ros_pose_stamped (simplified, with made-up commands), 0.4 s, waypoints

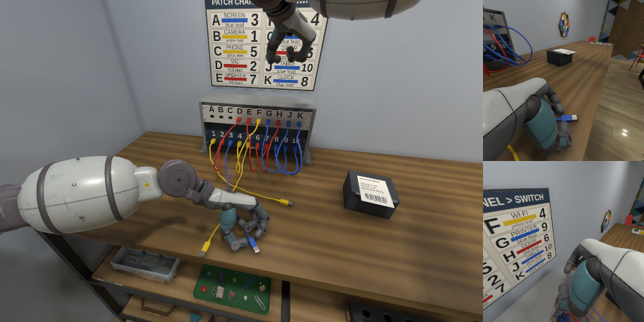R 909 -193 371, 54 9 -84, 18 -98 1, 14, tips 24 34 133, 26 82 135, 9 55 92. L 564 -60 0, -48 -27 -84, -48 88 -1, 10, tips 25 -36 133, 26 -79 136, 8 -54 93. Base. Head -5 34. Camera 264 -7 456, 83 -7 -56, -9 -100 0
right_pose: {position: {x: 0.9092, y: -0.1926, z: 0.3709}, orientation: {x: -0.955, y: -0.086, z: -0.282, w: 0.020}}
right_gripper: {position: 0.0140}
right_thumb: {thumb_x: 0.0241, thumb_y: 0.0341, thumb_z: 0.1331}
right_index: {index_x: 0.0256, index_y: 0.0824, index_z: 0.1352}
right_middle: {middle_x: 0.0089, middle_y: 0.0546, middle_z: 0.0925}
left_pose: {position: {x: 0.5641, y: -0.0600, z: -0.0001}, orientation: {x: 0.234, y: -0.929, z: 0.077, w: 0.276}}
left_gripper: {position: 0.0098}
left_thumb: {thumb_x: 0.0251, thumb_y: -0.0361, thumb_z: 0.1332}
left_index: {index_x: 0.0264, index_y: -0.0785, index_z: 0.1355}
left_middle: {middle_x: 0.0083, middle_y: -0.0541, middle_z: 0.0930}
base: {forward: 0.0000, left: 0.0000, turn_left: 0.000}
head: {pan: -0.086, tilt: 0.592}

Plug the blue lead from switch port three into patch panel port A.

right_pose: {position: {x: 0.9097, y: -0.1929, z: 0.3706}, orientation: {x: -0.955, y: -0.086, z: -0.282, w: 0.020}}
right_gripper: {position: 0.0146}
right_thumb: {thumb_x: 0.0247, thumb_y: 0.0328, thumb_z: 0.1330}
right_index: {index_x: 0.0253, index_y: 0.0824, index_z: 0.1352}
right_middle: {middle_x: 0.0089, middle_y: 0.0546, middle_z: 0.0926}
left_pose: {position: {x: 0.5636, y: -0.0608, z: -0.0016}, orientation: {x: 0.234, y: -0.929, z: 0.078, w: 0.276}}
left_gripper: {position: 0.0031}
left_thumb: {thumb_x: 0.0241, thumb_y: -0.0380, thumb_z: 0.1332}
left_index: {index_x: 0.0277, index_y: -0.0709, index_z: 0.1356}
left_middle: {middle_x: 0.0080, middle_y: -0.0550, middle_z: 0.0921}
base: {forward: 0.0004, left: -0.0001, turn_left: -0.001}
head: {pan: -0.085, tilt: 0.592}
